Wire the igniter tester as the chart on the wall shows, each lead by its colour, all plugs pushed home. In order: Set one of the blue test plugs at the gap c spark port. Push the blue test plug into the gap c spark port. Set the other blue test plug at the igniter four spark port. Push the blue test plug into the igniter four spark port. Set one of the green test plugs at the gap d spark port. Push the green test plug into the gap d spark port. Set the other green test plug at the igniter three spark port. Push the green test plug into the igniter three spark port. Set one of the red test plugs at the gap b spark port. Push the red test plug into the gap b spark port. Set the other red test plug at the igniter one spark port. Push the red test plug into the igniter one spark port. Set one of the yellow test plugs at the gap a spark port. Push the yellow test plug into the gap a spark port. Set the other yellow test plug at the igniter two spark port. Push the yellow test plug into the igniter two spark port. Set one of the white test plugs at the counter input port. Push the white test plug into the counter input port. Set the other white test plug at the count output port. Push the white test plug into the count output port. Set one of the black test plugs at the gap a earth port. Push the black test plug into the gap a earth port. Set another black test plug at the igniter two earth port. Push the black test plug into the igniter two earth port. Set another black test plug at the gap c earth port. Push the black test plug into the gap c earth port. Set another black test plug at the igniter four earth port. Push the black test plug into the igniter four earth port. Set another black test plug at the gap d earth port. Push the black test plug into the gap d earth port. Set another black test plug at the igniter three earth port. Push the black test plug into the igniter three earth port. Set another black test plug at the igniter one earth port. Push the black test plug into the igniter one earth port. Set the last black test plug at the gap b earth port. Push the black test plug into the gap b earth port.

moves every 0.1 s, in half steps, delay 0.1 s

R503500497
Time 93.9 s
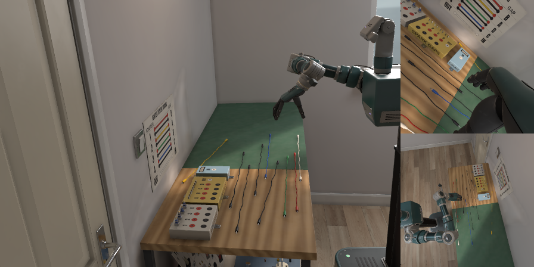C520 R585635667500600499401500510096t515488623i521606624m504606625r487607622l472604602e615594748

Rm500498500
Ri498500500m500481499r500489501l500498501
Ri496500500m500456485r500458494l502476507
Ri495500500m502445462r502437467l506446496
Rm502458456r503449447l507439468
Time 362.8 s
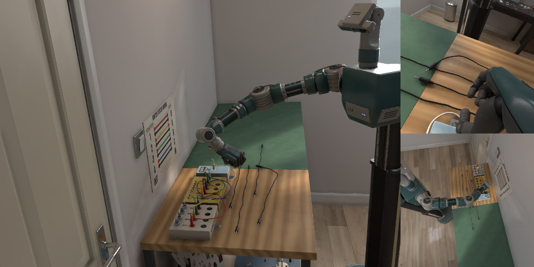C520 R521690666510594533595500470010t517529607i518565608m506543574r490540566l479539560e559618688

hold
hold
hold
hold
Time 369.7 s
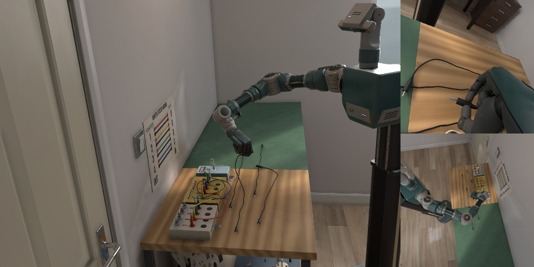C520 R531681669495600497567501425001t518535606i519556607m506545564r490542558l479541552e580611728

R486482458485534518500
R488486457486532520500t501504498i501496498r500501499
R488486457488532519500t501505498i501495498m500500499l500501499
R486488458489532521500t501506497i501495497r500501498
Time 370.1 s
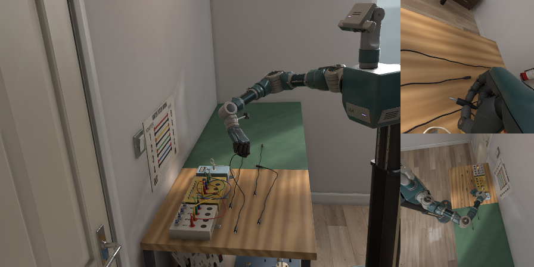C520 R528677661480597490547501412000t518535606i519555607m506545564r490543557l479541552e585610733

R486490458491534522500t501505498i501496498
R486490458491534522500t500504498
R486490458491534522500m500500499e507490508
R486492458494532524500
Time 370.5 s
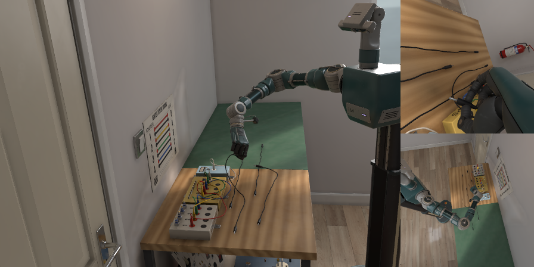C520 R524676653465593491527501404000t518535606i519555607m506545564r490543556l478542551e587609735

R487490460496532523500t501505498
R487492460498530522500i500495497
R487492460499530522500t501504498i500497498
R489494459499530522500t500503499i500498499m500500501
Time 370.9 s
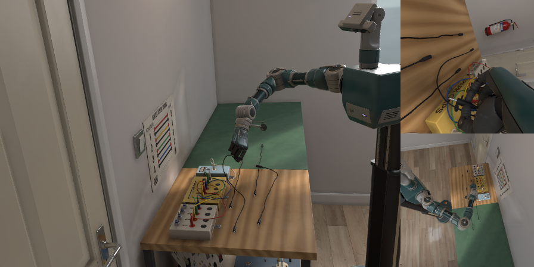C520 R519674645448585501502502400000t518535606i519555607m507545563r490543556l478542551e585609733

R487494460499532522500i501497499
R485494461502532523500r500500501
R481494460503534525500t501504498i501496498
R479494456505534524500i500495497r499500500
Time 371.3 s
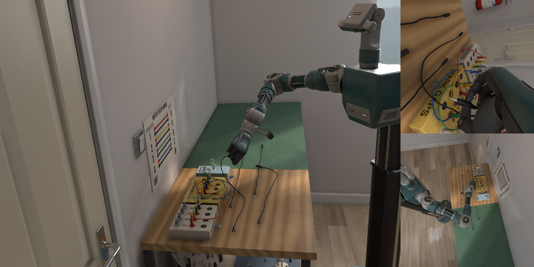C520 R515673637437576515479501402000t518535606i519556608m507545564r490543557l478542551e581617727

R479494456507534523500t501506497m500500499r500500499
R478494457509534524500i501494497
R478496457511534524500t501507497
R475496456511534524500
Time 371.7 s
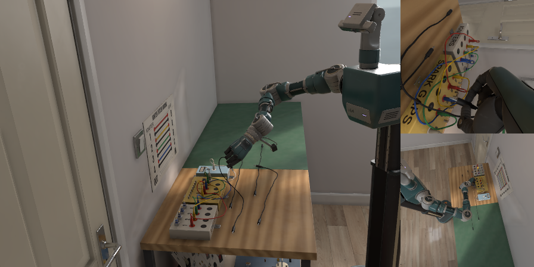C520 R510671629431564535456501410000t518535606i519555608m507545563r490543556l478542551e573628713

R474498454510534522500t501508496i501493496
R472500453512534521500
R468500454514532520500e473524393
R465502453516532520500
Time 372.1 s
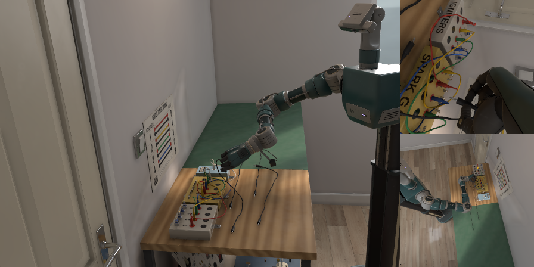C520 R504671622433552553437500422000t518535606i519555608m507545563r490543556l478542551e567635692

R461504453515532518500t500507498i501494497
R458512451515532518500t500507497i501493496
R457518454514530516500t501508497i502492496
R468530465511524513500
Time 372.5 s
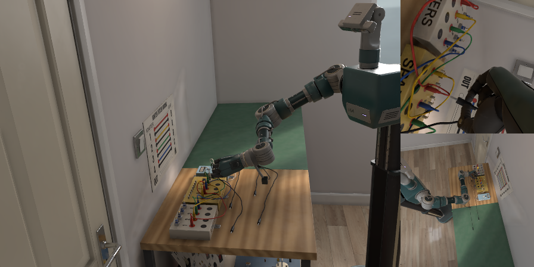C520 R496672613443538573421498439000t518536606i519555608m507545563r490543556l478542551e565639667

R482536479507514508500
R493536492503506503500
R499526498t500506497i500493496
Rt500504498i499495497
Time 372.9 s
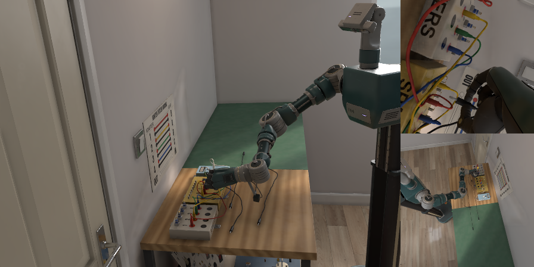C520 R492679609449532580415497447000t519536606i520555608m507545563r490543556l478542551e567641658

R502504499t500503499i499496498m500500501
Rr500500501l500500501
Rm500500502
hold
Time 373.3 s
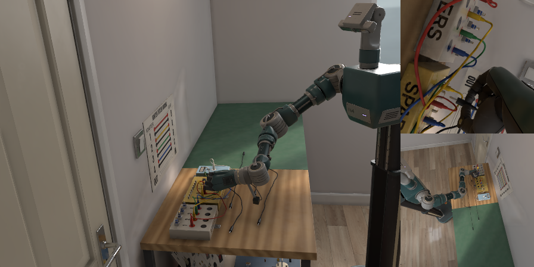C520 R492680609448532580416497446000t518535607i519555608m507544564r490543557l478542552e568642658

hold
hold
hold
hold
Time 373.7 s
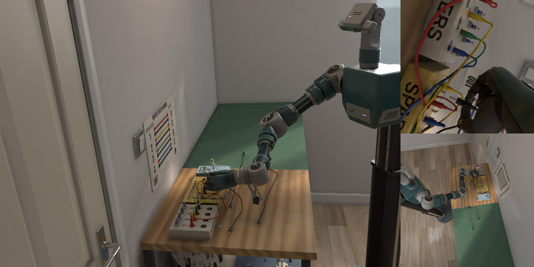C520 R492680609448532580416497446000t518535607i519555608m507544565r490543557l478542552e568642658

hold
hold
hold
R505512496507500502500
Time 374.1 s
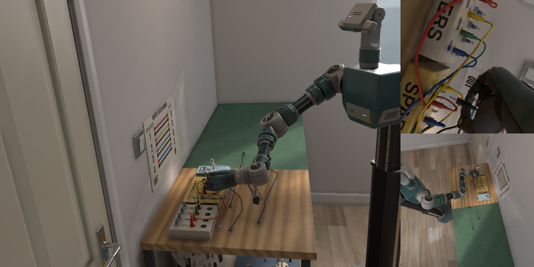C520 R492680609448532580416497446000t518535607i519555608m507544565r490543557l478542552e568642658

R507526495513498501500
R507532495511498500500
R505526496
R504520499
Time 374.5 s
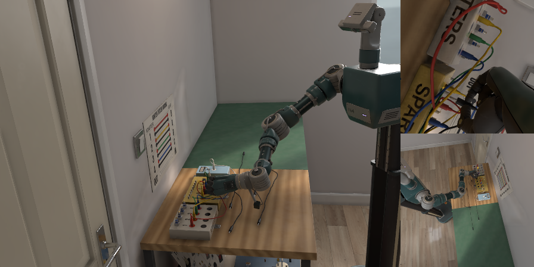C520 R492685609448527581416500446000t518535607i519555608m507544565r490543557l478542552e570644654

R502516499
R502512499
R504508499
hold
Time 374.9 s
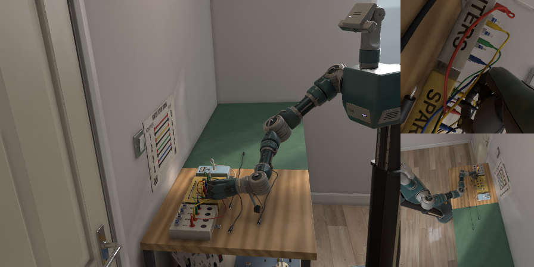C520 R492688609448527581416500446000t518535607i519555608m507544565r490543557l478542552e570645653

hold
R502500499
hold
hold
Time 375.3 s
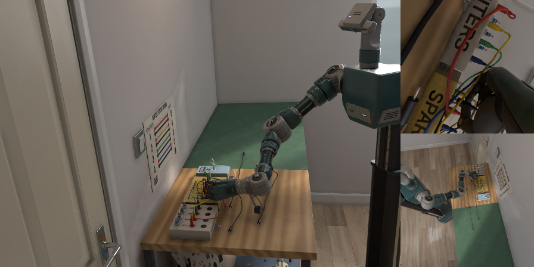C520 R492689609448527581416500446000t518535607i519555608m507544565r490543557l478542552e571645653

hold
hold
Rt500505497i501495497m500500501r500499501l501499501
Rt500508496i502492496r500499500
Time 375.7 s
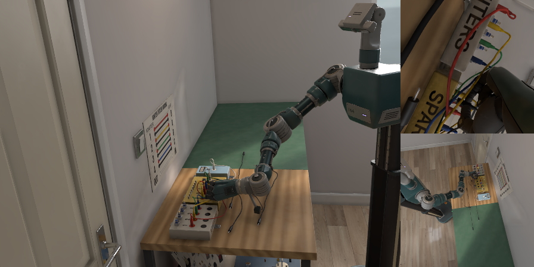C520 R492689609448527581416500446000t518535607i519555608m507544565r490543557l478542552e571645653

R502502499t500509496i502491495m500500499r500500499l501500500e496494495
R503506501497500499500l500501499
R504508500497500497500t501509496
R504508500494500496500t501510495i501490494m500501499r500501499l500500499
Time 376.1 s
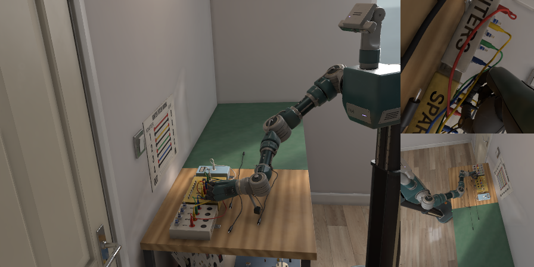C520 R492690609448528581416500446000t518536606i519555609m507544564r490543557l478542552e570644653

R502506499t502512494i502488493l500500499
R502506499497500497500t502514492i503486491
Rt502515491i503485490
Rt503517490i504483489
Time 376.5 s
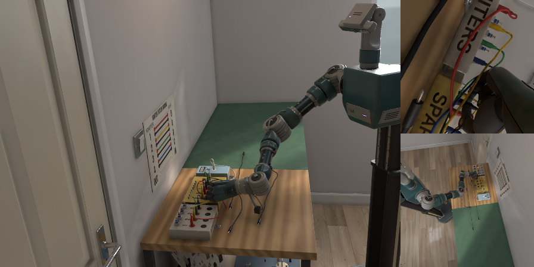C520 R492691609448531580416500446000t517536606i519555609m507545563r490543556l478542551e570644654

Rt503519488i504482487
Rm500500499
Rt503519489
R504500499t502514492i503487491m500499502r500499501l500499501
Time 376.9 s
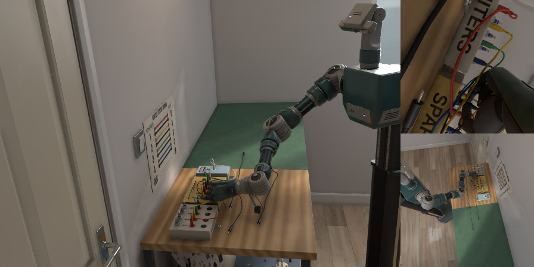C520 R492691609448531580416500446000t517536606i519555609m507545563r490543556l478542551e570644654

R504496499t501505497i501497496m500498507r500498506l500499503
Rt501498500i500505499m500499507r500498508l501498507
R502494499t500497500i499506499r500498507l501499504
R503488501496500501500t500496500i499506500m500500502r500499505
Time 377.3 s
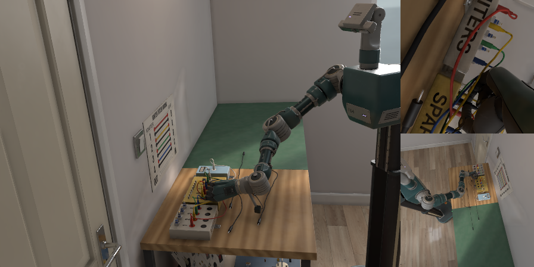C520 R492690609448532580416501445002t518534606i519559607m507544569r490541564l479540557e570644654

R501480504494500500500i499503500m500500502r500500502l500500502
R501478504494500500500t500499500m500500502r500500501
R501480502494502500500i500499500m500500502
R502488499t500501500m500500502l500500501
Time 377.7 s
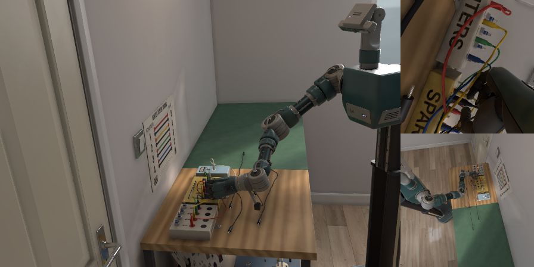C520 R492687609449535578416498446005t517532606i518562608m507544572r490540566l478540558e569643657

R502494499498500501500m500500502
hold
Rt500504500i501495500m500500502l501499501
hold
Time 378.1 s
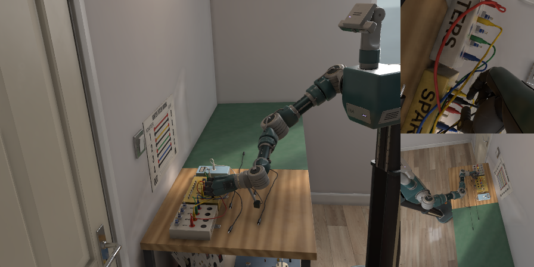C520 R492686609449536578416497446004t518533606i518561608m507544573r490540566l478540559e568643658

Ri501495500
Rt500502500i500495500
Ri500495500
Rt500497500i500499500
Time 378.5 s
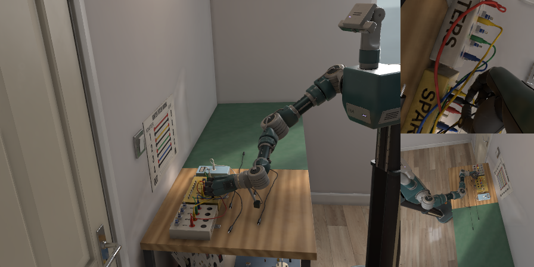C520 R492686609449536578416497446000t517537607i519555608m507544575r490540566l479539560e568643658

Rt501506497i502493496m500500498r500500499l500501499
Rt502514492i503487491m500500497r500500497l500500497
Rt502519489i503483488m500500497
Rm500500497r500500497l501500497
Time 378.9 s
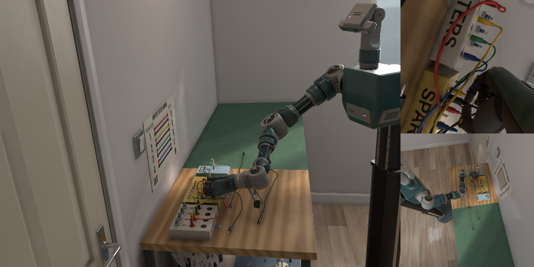C520 R492686609449536578416497446000t518538606i520552607m507544572r491540564l479539558e568643658

Rm500500497r500500497l501501497
Rm500500497
Rm500500497r499500497l500500498
Ri503484489m500500497r499500497l500500498
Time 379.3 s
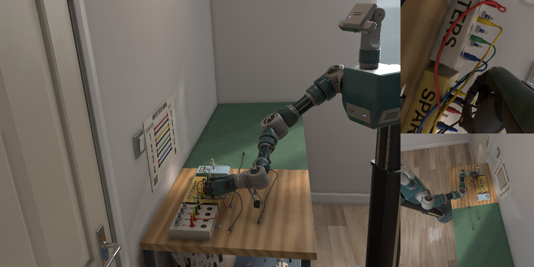C520 R492686609449536578416497446000t517538606i519552607m507544569r491540561l479540555e568643658

hold
R504502499m500500497r500501497l500501498
R504508499
R506512500
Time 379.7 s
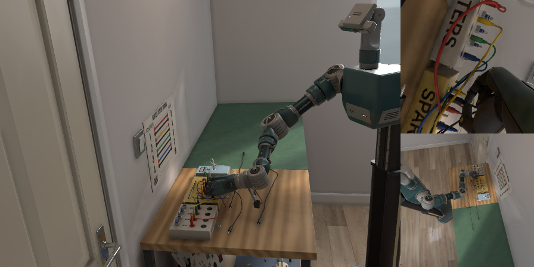C520 R492686609449535578416497446000t517538606i519552607m507544565r490541557l479540552e569643657

R506518500t503517489m500501498r500501499l500501499
R504522500
R504522500
R507524502r500502499
